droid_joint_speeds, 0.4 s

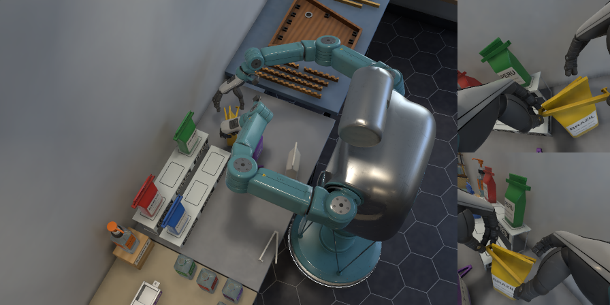R joints 75 32 -69 75 88 -53 14, 594 -84 164, -22 40 -89, 88 48 0, 79, tips 15 0 124, 21 94 126, 4 93 125. L joints 101 9 -107 94 55 -87 127, 540 21 161, 11 -11 -99, -84 -54 -4, 5, tips 15 -35 124, 22 -59 126, 4 -50 123. Torso joints 314. Base. Camera 87 726 1641, 25 -38 -89, -89 -45 -6

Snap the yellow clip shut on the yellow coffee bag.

[-0.02, -0.01, 0.00, -0.01, 0.00, 0.01, -0.01, 0.18, 0.000, 0.000, 0.000, 0.000, 0.000, 0.000, 0.000, 0.000, 0.000, 0.00, -0.01, 0.00, -0.01, 0.00, 0.00, 0.00, 1.00, 0.000, 0.000, 0.000, 0.000, 0.000, 0.000, 0.000, 0.000, 0.000, 0.000, 0.000, 0.000, 0.000]
